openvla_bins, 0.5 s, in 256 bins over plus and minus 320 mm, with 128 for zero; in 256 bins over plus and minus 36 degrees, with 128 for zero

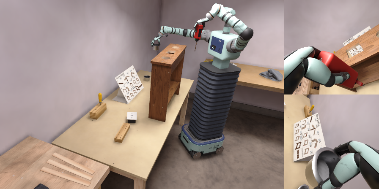R 155 -557 2267, -5 88 48, -94 13 -33, 81, tips 12 -12 102, 18 88 104, 4 78 106. L 459 -517 1620, -10 85 52, 99 13 -2, 32, tips 30 -16 104, 15 -63 105, 3 -58 104. Base. Camera 1787, 4 -88 -47

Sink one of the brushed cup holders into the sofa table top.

138 101 95 126 122 122 211 128 128 128 128 128 128 128 128 128 128 128 128 128 128 128 54 128 128 128 128 128 128 128 128 128 128 128 128
